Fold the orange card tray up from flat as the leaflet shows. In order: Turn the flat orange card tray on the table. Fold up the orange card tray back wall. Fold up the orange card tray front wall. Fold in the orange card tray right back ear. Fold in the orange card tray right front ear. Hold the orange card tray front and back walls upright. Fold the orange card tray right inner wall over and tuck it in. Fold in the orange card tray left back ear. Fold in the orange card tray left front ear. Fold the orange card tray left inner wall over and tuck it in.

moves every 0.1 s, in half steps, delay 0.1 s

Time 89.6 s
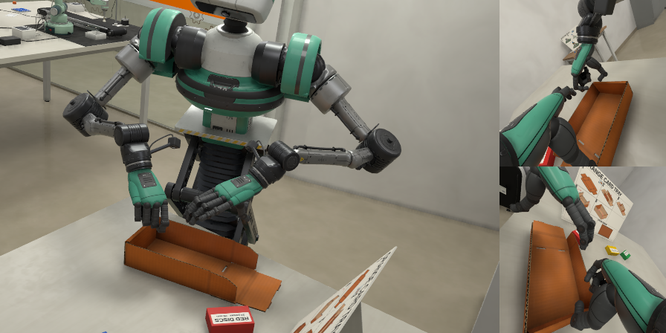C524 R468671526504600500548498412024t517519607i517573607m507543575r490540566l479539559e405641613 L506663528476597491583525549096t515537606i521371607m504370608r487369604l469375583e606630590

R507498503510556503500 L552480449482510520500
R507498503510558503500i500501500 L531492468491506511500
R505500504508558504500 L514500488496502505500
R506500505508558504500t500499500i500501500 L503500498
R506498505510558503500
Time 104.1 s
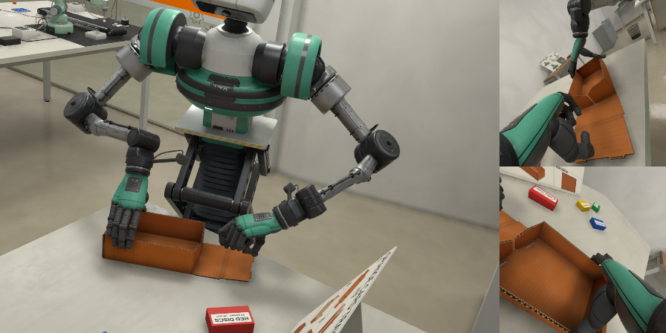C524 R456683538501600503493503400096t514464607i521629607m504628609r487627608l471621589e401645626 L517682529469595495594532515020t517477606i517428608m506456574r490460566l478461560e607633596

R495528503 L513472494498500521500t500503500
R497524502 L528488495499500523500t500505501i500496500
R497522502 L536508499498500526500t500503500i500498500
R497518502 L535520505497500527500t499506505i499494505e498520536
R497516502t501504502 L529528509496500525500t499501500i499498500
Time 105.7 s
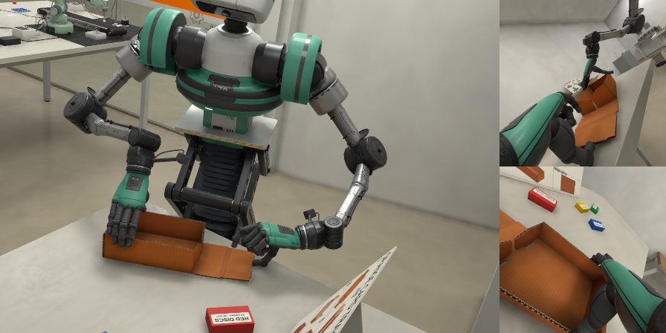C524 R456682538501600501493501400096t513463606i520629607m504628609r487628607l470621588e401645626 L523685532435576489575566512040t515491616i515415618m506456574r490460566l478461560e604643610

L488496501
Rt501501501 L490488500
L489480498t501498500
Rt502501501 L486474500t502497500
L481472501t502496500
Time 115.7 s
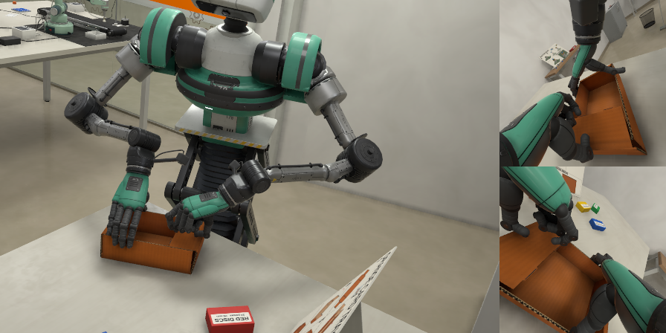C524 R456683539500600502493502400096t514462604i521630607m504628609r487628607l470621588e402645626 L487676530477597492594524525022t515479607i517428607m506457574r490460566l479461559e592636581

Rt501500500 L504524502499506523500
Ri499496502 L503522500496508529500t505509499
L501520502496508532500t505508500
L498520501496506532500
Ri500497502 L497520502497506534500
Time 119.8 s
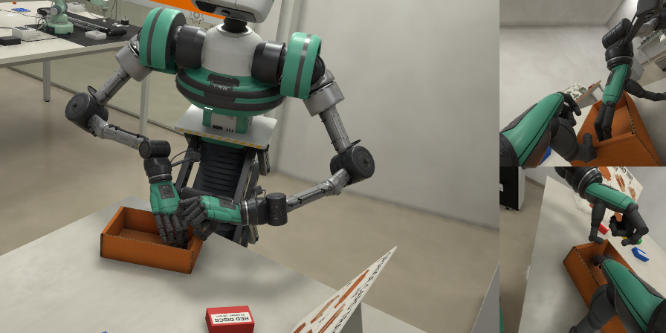C524 R478691552507600502542499409096t515464606i519627609m504630608r487631605l469625584e401646631 L487671530431571489571570510024t520481607i517428607m506457574r490460566l479461559e592647597

R522488487i506504498 L511514502495500535500
R526490489i507508496 L507516503496500529500
R530496494i508510494 L500518503498500521500
R531502495i512513492 L492520503
R527504496i515516490 L491522501502500506500
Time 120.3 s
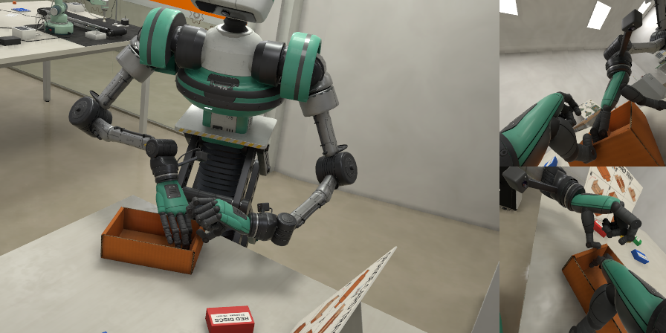C524 R482689550507600503541500409096t515464606i513619612m504631608r487631605l469625584e405648627 L490669530415550487550586507024t519481607i517428607m506457574r490460566l479461559e584655606

Ri517518489 Le488506501
Ri513515490
Ri514515490
Ri515515489
R511498495i516515489 L489514498501500492500
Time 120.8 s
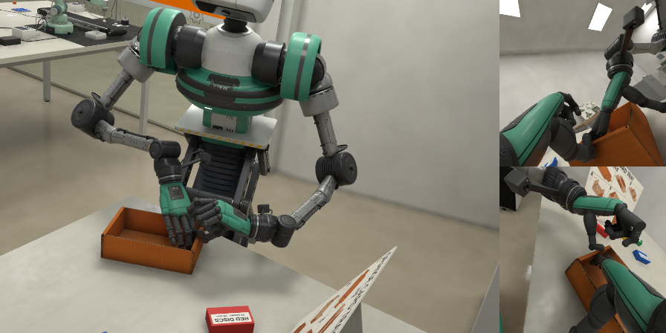C524 R483690551507600503540500408096t515464606i516626609m504631608r487631605l469625584e407649627 L490669530414550487549587507023t518480607i517428607m506457574r490460566l479461559e585655605

R508498494i517515488 L485508496504500478500
R507498495i517513489 L483510497507500471500
R505496497i518512490 L482514498505498469500
R503496498i516510491 L480520499505498469500
R503496498i515509492 L478526501505500469500
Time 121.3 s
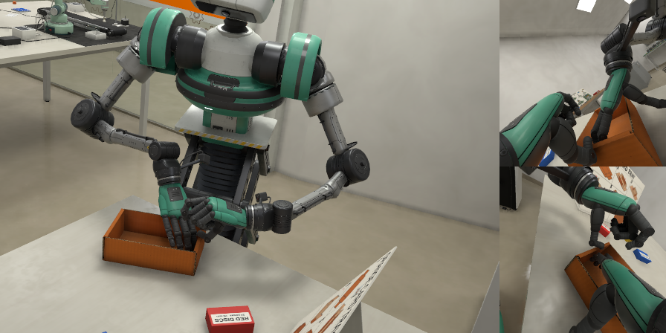C524 R483691550507600504540501408096t515464606i521632605m504631608r487631605l469625584e406649627 L488670529428568489567573510028t518486607i517428607m506457574r490460566l479461559e592648598

R504496499i514507492 L480530499507498471500
R504498502i513506493 L484532499507494471500e508466460
R505498504i513505494 L488536501506492474500e505470465
R505498504i512504496 L490538500506492474500
R505498504i511502498 L491540501507492475500
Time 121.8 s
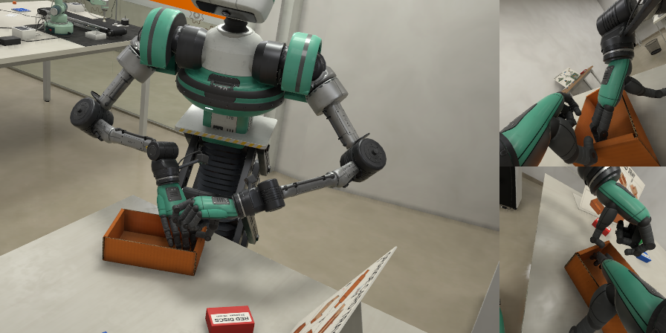C524 R482691551506600504540501408096t515464606i524636602m504631608r487631605l469625584e405648628 L487673528452587490586549516028t519485607i517428607m506457574r490460566l479461559e596636585

R504498502i509500499 L492542503507492475500
R506498501i508499501 L494544502507492475500
Ri507498501 L494544502507492475500
Ri506497502 L497544502508494477500
Ri505497502 L500544503509496479500
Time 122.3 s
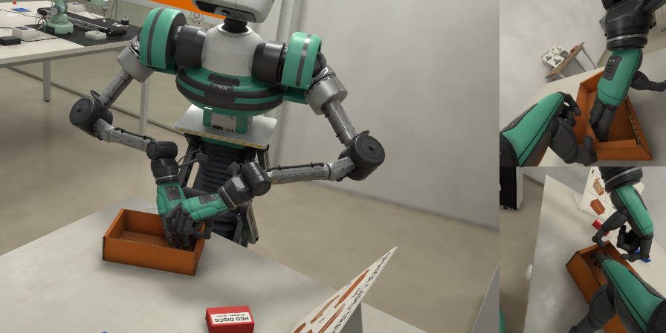C524 R481691552507600503541500409096t515464606i525635603m504631608r487631605l469625584e405648629 L486676528479597493594522526027t519485607i517428607m506457574r490460566l479461559e592632577

Ri505497503 L500540503505498487500
Ri504497503
Ri503497503
Ri503497502
Ri502498501
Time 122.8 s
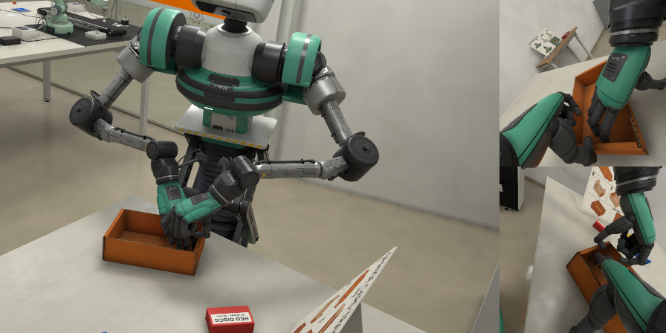C524 R482691552507600503542500409096t515464606i525631607m504631608r487631605l469625584e405648629 L486677527491600497596509528028t519485607i517428607m506457574r490460566l479461559e588632574

R495490496 L504516502500504507500
R488478496i501500500 L504492499499512516500t499503500
R480470497500498500500i497501499 L505472497497514520500t498496500i500505499m500500499r500500499l500499499
R477466499i495501499 L504454495494510519500t498489498i501508497m500500497r500500498
R472462502498498501500 L502454496493500517500t499491498i501506498m500500498
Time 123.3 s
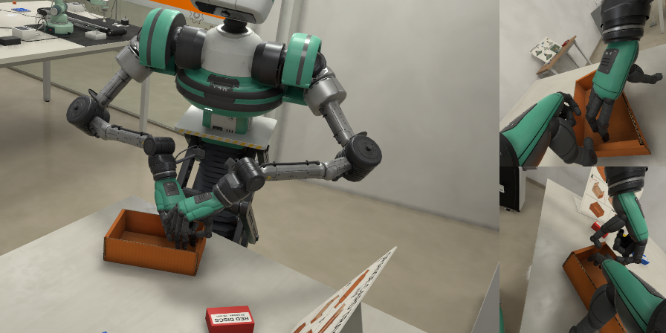C524 R480687551507600503543500410096t515464606i525629608m504631608r487631605l469625584e402647628 L487674527484599497596516521028t518486608i517428607m506457574r490460566l479461559e590631575

R468458503498498501500 L504464495493488517500t500497499i500498500m500500501r499500500
R467458501497498500500 L504470495491480516500t499507502i498488503r500500502l500500501
R467456499497498500500 L505472494491480516500t499504501i499493502m500500502
R469458497494500499500 L505472494491480516500t499506502i499491502
R468460493489502498500e472474515 L504472495491480516500t500502501i500498500
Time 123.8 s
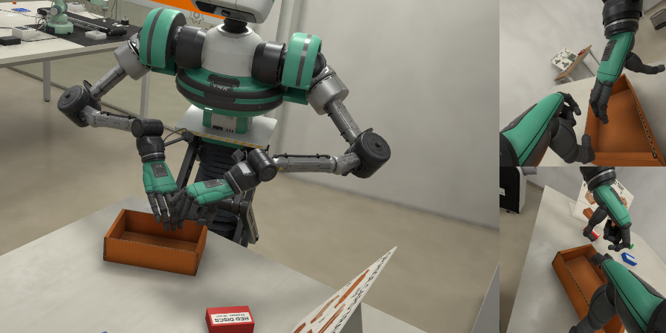C524 R471675552507600501545498410096t515464606i521630607m504631608r487631605l469625584e395641630 L487664525471595486590532529026t516482607i516425608m506457574r490460566l478461559e596630579

R468464489482508495500e471476525 L504472495491480516500t499506504i499493505
R468466486477512494500 L504472495490480514500t499504505i499497505
R467466484474514494500 L504474495490480514500t499505504i499495505
R469466483472514495500 L505474494490480514500t500504505i500497505
R467468481472512495500 L505476494490480514500t500505507i500493509
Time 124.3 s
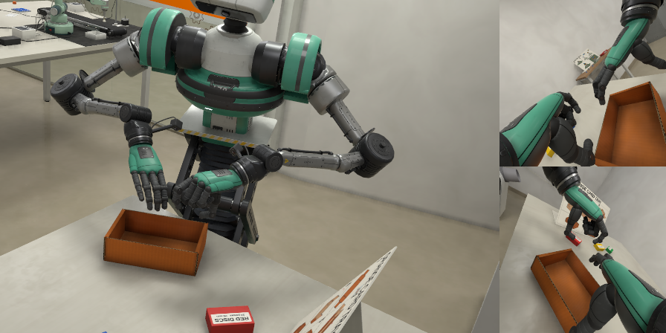C524 R464666548510598485538482409096t515464606i521630607m504631608r487631605l469625584e388635637 L488656523462589474579546541035t515488612i515419613m506457574r490460566l478461559e600632586

R466468480474512494500 L505478494491480516500t500504508i500497508
R468468479473514492500 L505480494491480516500t500503506i500496507
R467470477474514494500 L504480495490480514500t500503504i500498502
R468470476472512495500 L504480492490478514500t500505504i500495503
R467470474472512495500 L504482492490478514500t500504502i500498501
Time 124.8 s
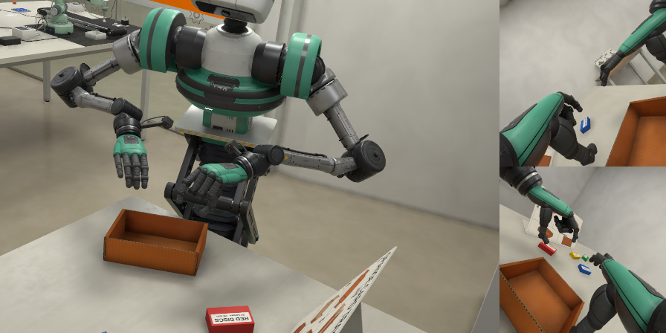C524 R454655541512589456524455414096t515464606i521630607m504631608r487631605l469625584e386633646 L490649521456579457561561551045t515494622i515411624m506457574r490460566l478461559e598642595

R466472473474514494500 L504486492490480514500t500505501i500495501
R468472471474514494500 L504486492490480514500t500509500i500492500
R479482481480510497500 L504490495494486509500t500508500
L502496499498494504500i500496500
hold
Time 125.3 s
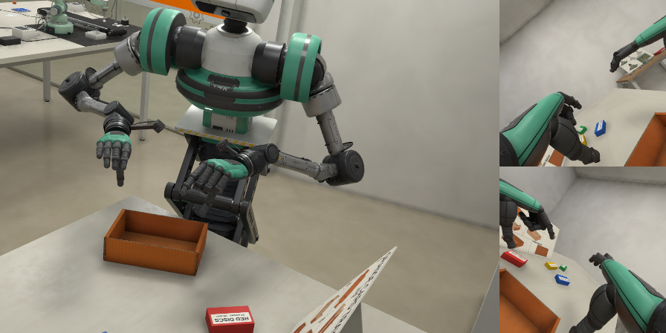C524 R445648533510576436513435425096t515464606i521630607m504631608r487631605l469625584e390638652 L491645518456570444543572555061t515505624i515400625m506457574r490460566l478461559e589653607

hold
hold
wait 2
L501500502
Le506496498
hold
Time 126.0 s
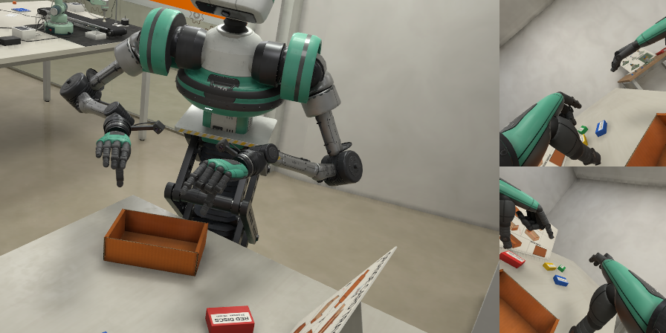C524 R445648533510576435512435425096t515464606i521630607m504631608r487631605l469625584e391639653 L492645518455569443542572555063t515507624i515400625m506457574r490460566l478461559e588654608

L500498500
hold
hold
hold
hold
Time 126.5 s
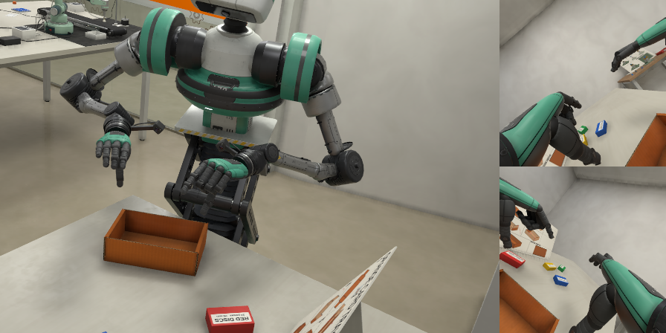C524 R445648533510576435512435425096t515464606i521630607m504631608r487631605l469625584e391639653 L491644518455569443542572555063t515507624i515400625m506457574r490460566l478461559e589653607

hold
hold
hold
